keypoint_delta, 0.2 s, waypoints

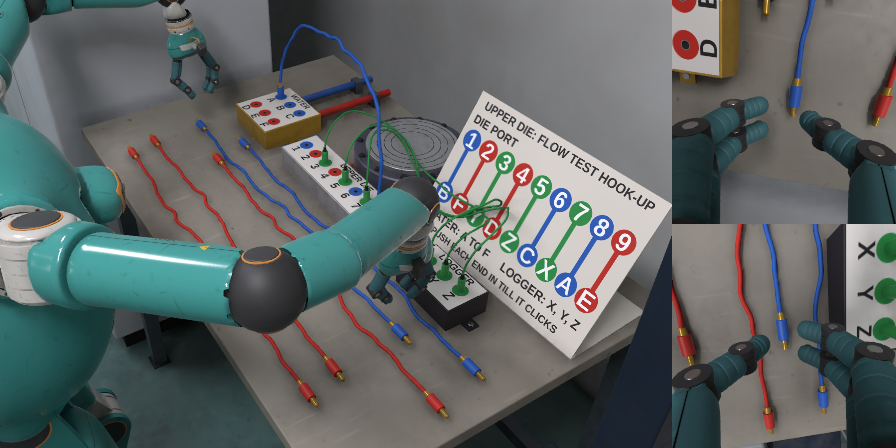R 101 865 864, -2 97 23, 87 -9 48, 23, tips 0 -21 145, 12 19 147, -12 19 146. L -320 866 1530, 15 99 -6, -80 9 -60, 26, tips 0 22 146, 12 -21 147, -12 -21 146. Base. Camera 1830, 0 64 77, 100 0 0

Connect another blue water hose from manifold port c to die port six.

R503502512508504454506510459t500499500i500500500m500500500 L508504494465500512477506511t500500500i500500500m500500500
